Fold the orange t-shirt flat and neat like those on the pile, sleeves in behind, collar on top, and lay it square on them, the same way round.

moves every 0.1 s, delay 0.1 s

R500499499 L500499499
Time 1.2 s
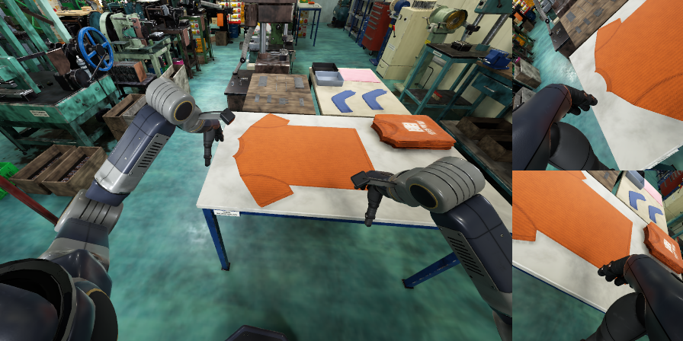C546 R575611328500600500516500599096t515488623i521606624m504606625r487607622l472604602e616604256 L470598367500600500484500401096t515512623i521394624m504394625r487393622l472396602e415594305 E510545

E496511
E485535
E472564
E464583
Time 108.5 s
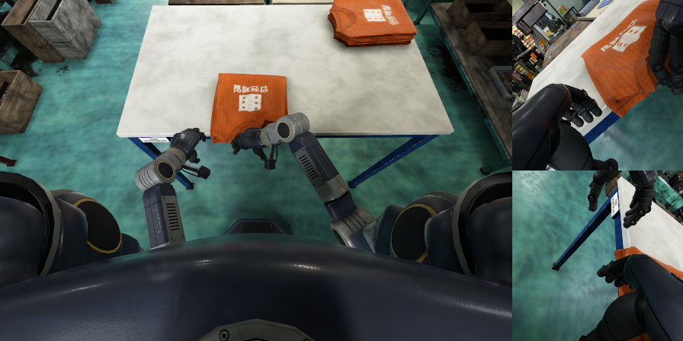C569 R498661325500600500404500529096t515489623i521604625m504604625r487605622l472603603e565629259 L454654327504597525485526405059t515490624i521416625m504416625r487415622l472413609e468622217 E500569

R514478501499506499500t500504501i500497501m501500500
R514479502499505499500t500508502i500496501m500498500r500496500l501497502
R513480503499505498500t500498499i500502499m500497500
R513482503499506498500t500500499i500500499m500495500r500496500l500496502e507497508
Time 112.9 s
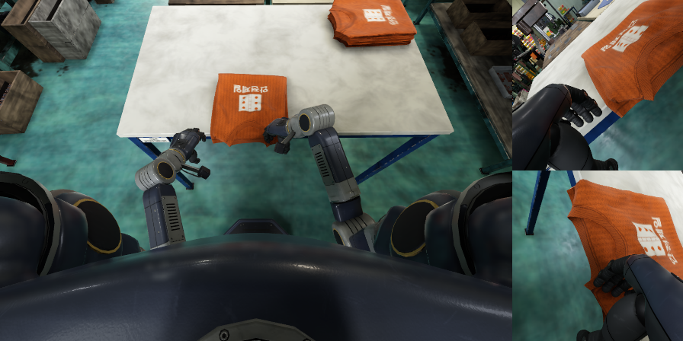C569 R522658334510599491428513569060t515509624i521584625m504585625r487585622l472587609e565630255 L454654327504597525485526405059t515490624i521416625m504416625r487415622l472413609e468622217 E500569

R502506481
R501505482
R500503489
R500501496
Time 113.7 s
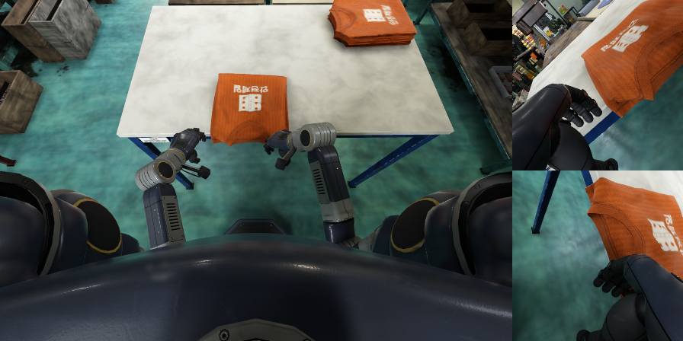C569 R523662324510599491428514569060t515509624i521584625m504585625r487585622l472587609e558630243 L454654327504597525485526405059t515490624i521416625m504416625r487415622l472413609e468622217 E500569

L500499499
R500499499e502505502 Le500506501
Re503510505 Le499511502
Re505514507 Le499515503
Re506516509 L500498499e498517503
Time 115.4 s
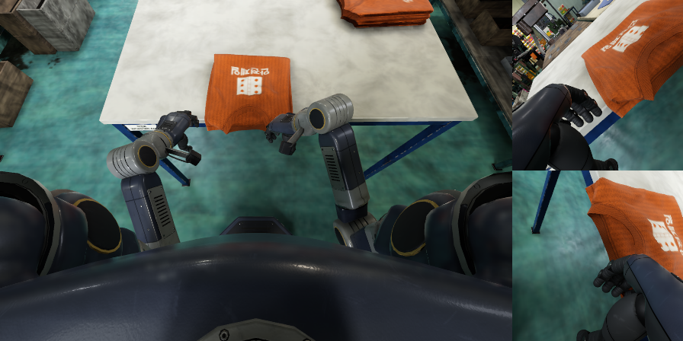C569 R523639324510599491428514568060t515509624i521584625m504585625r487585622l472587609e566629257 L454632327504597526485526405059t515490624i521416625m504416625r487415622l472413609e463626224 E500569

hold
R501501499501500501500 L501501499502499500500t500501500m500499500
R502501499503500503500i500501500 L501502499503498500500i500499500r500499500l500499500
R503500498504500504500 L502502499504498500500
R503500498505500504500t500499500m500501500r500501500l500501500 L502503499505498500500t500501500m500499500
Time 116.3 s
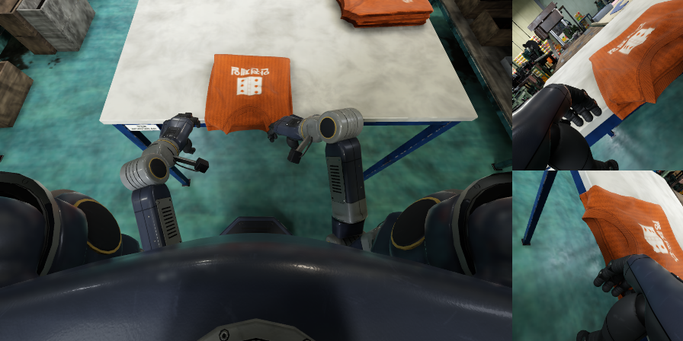C569 R524640324500600500428500569061t515509624i521585625m504585625r487586622l472588609e559630246 L455634327501593536490536407062t515491624i521415625m504415625r487414622l472412609e469621215 E500569

R504501498508500509500 L504505499509495500500l500499500e499488478
R504502499508500508500l500501500 L505506500509495501500e501486480
R503501499506500505500l500501500 L503504499506497501500e498492487
L501501499502499500500e492499495
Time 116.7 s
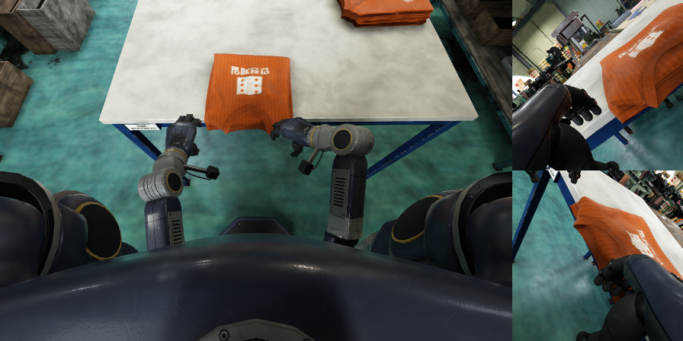C569 R525640324488599511429484569064t515507624i521587625m504586625r487587622l473588609e549629235 L457635328498589546497546411065t515493624i521413625m504413625r487413622l473410609e470616206 E500569

Rm500501500r500501500l500501500 Lt500501500i500499500r500499500e489502498
R502501500503500503500 L501501500503498500500m500499500l500499500
R504502499507500507500 L504504500508495500500
R504501499506500507500 L504504499507496500500e504491490
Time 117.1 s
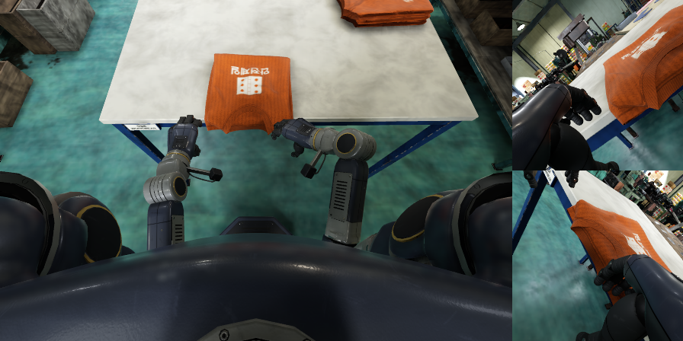C569 R526641325484597516430477568065t515507624i521587625m504587625r487587622l472590609e546628232 L458636328496586551499551414066t514494624i521412625m504413625r487412622l473410609e467615203 E500569

R502500499503500503500 L502501498e490498495
Le483503497
Le483504499
Le482503500
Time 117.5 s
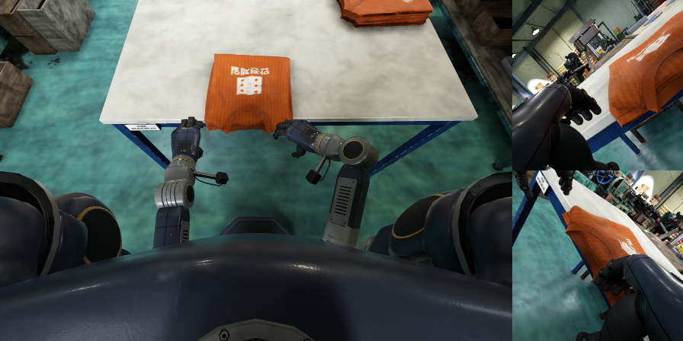C569 R527641325478595522432469566065t515507624i521587625m504587625r487588622l472590609e542627229 L459637328495583556502556417067t514494624i521412625m504412625r487412622l473410609e465613201 E500569

Rl500499500 Le482502500
R502501499503500503500t500498500i500502500m500501500r500501500l500501500 L501501500504497501500t501501500i500499500m500499500r500499500e501497497
R504502500507500508500 L504505500508494501500
R504501500507500508500 L506504499508496500500
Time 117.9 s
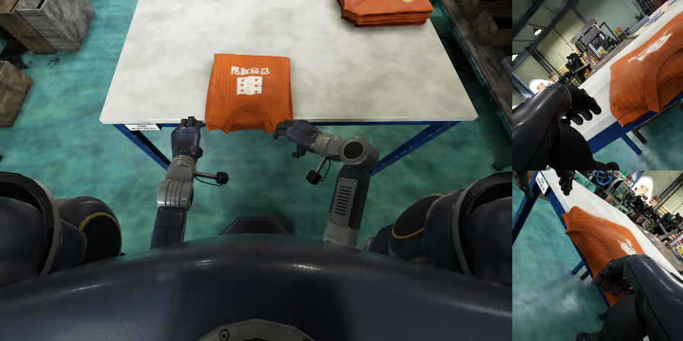C569 R527641325476594523432467565065t515506624i521587625m504587625r487588622l473590609e542626229 L459637328493581558503558418067t515494624i521412625m504412625r487412622l473410609e460614200 E500569

R503501500504500504500 L504501500t500501500e515496499
L501500500501500500500e497501500
R499500499 Le492502499
Le491502499
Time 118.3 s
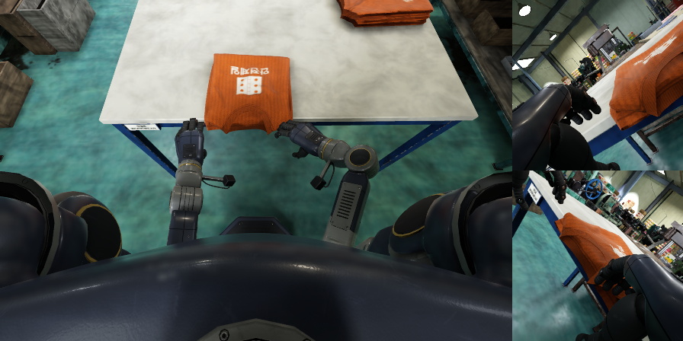C569 R528641326469590530435457563068t514505624i521589625m504588625r487588622l472591609e538625227 L460638329491577563506563423069t515495624i521412625m504411625r487411622l473410609e468611199 E500569

Le490502500
Le489502500
Le488502500
Le486503500
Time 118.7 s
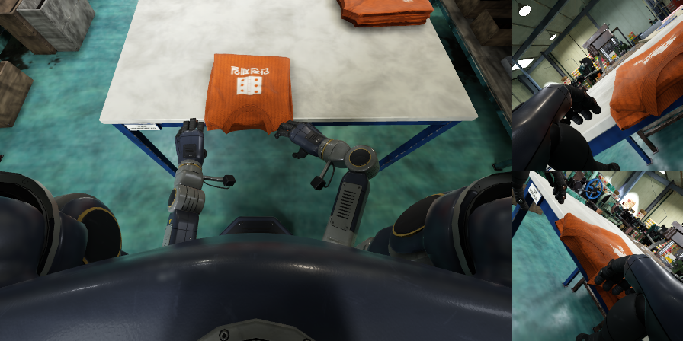C569 R528641325469590530435457563068t514505624i521589625m504588625r487588622l472591609e538625227 L460638329491577563506563423069t515495624i521412625m504411625r487411622l473410609e464612199 E500569

Le483503501
Le480504501
Le478504502
Le476503503
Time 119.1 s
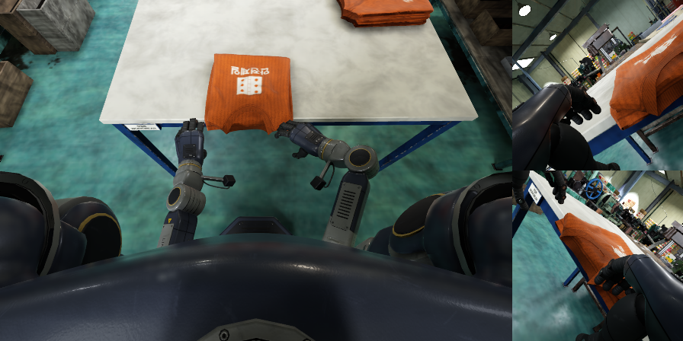C569 R528642325469590530435457563068t514505624i521589625m504588625r487588622l472591609e538625227 L460638328491577563506563423069t515495624i521412625m504411625r487411622l473410609e457613199 E500569

Le475502504
Le474503506
R500500500501500501500m500502500r500501500 L500500500501499500500t500501500i500499500m500499500r500499500l500498499e477503506
R502501500505500505500 L502503500505496500500e490502504
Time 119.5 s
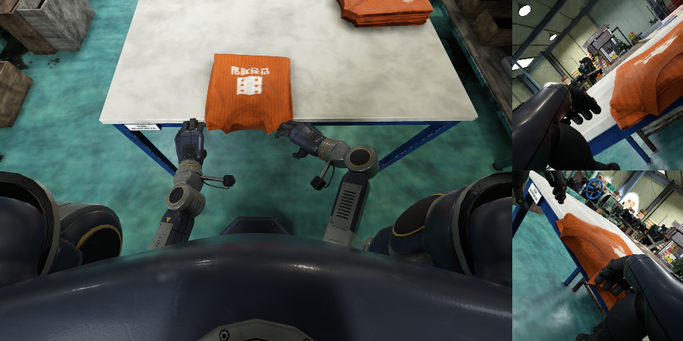C569 R528641325469590530435457563068t514505624i521589625m504588625r487588622l472591609e538625227 L460638328491577563506563423069t515495624i521412625m504411625r487411622l473410609e446614200 E500569

R505502500509500509500t501498500i500502500r500502500l500501500 L505505500509494501500t500502500i500498500m500498500r500498500l500497499
R506502500511500511500 L508505500511493501500
R506503501511500511500t500498500m500502500r500502500l500502499 L509505501512493501500t500502500i499498500m500498500r500498500l499495498
R505503502512500512500 L509504502513493501500t500502500
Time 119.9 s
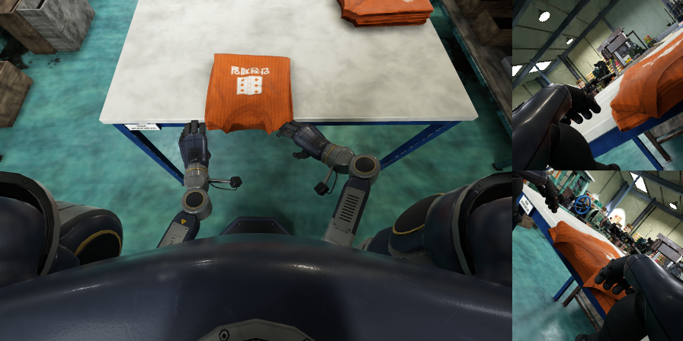C569 R529642326459582539441443557071t515504624i521590625m504590625r487590622l472592608e535624226 L461640329485570570511572431072t515496624i522410625m504410625r487409622l473409609e442616203 E500569

R505503502512500512500t500498500i500502500r500502500 L508504502513494500500i500498500m500498500r500498500
R505503502511500511500 L507504502512496501500l499497499
R504502502511500511500t500498500m500501500r500502500l499504499 L507504502511499502500t500501500
R503502503510500511500 L507504502510500503500l499496499
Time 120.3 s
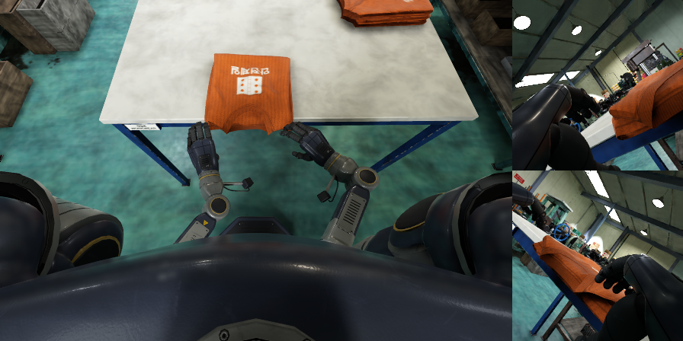C569 R530642327447568551451426547074t515502624i521591625m504591625r487592622l473590609e534624227 L464641330478556580516583446075t515498624i521408625m503408625r487408622l473410609e440620210 E500569

R503503504509500510500i500501500m500502500 L506503502509500503500t500501500i500499500r500499500l500497499
R503503505509500509500l500502499 L506503503509500503500t500501500
R503502506509500508500t500499500r500501500 L506503503509500502500t500501500m501499500
R503502506508500508500 L505503503508500502500
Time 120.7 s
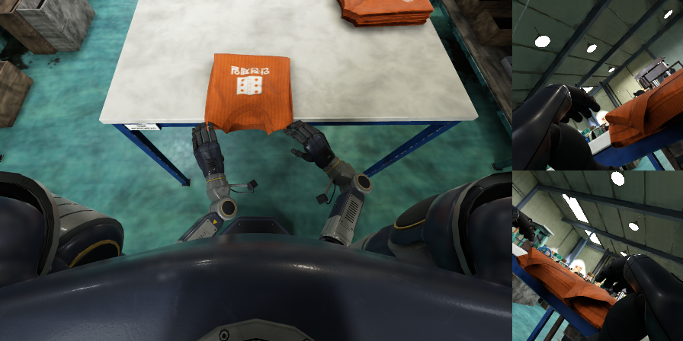C569 R532643330437548561466412533077t515501624i521593625m504593625r487593622l472594607e536626231 L467642332475541588511591461077t515499624i521407625m503407625r487407622l472405607e439623216 E500569

R502502506507500508500t500499500i500501500 L505502503507500502500t500501500i500499500m500499500r500499500
R501501506507500507500 L505502503507500502500
R501501506506500506500m500501500 L505502502506500502500m500499500
R501501505505500505500 L504501501505500502500
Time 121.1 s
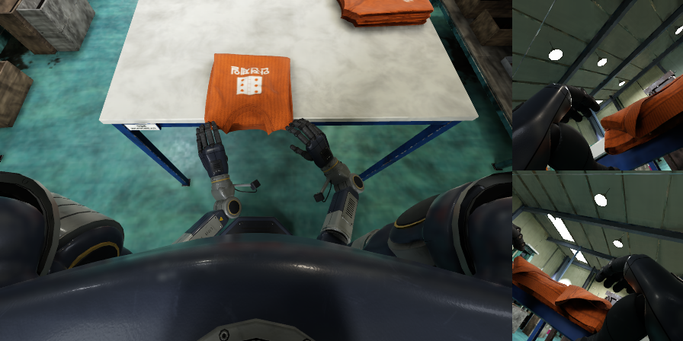C569 R532643333432534565476406524078t515500624i521593625m504593625r487594622l472595607e541628234 L469643333474531592509595470079t515500624i521406625m504407625r487406622l472405607e440625222 E500569

R501501504505500504500 L503500501505500501500
R501500503504500504500 L502501501504500501500
R500500502503500503500 L502500501503500501500
L501500500
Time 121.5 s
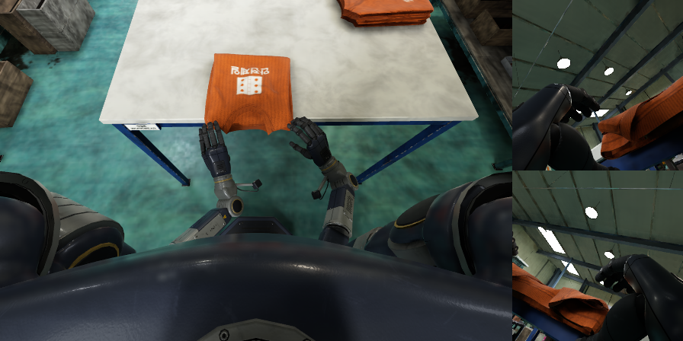C569 R533643335430523568484403516079t515500624i521594625m504594625r487594622l472595607e545629237 L471643335473522594506598479079t515500624i521406625m504406625r487406622l472405607e442627225 E500569

hold
hold
R497501505 L500500505
R495502510 L499501511
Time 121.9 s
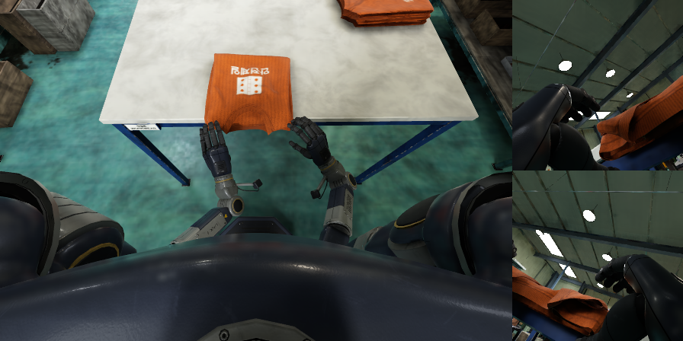C569 R533643336430521568485402515079t515500624i521594625m504594625r487594622l472595607e546629237 L471643335473521594506598480079t515500624i521406625m504406625r487406622l472405607e442627226 E500569

R495502512 L498502513
R495501512 L498502511
R494501511 L499501510
R494500510 L499500510
